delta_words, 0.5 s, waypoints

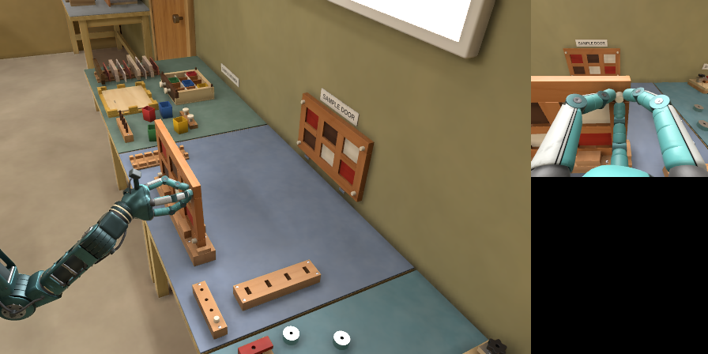R -182 695 914, 90 1 43, 36 50 -79, 13, tips 0 -15 152, 13 8 153, -12 7 153. Base. Camera 939, 2 57 82, 100 -4 0

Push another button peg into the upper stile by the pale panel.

R left 1 up 1 open 13t500494500i505503500m493504499 B500500500
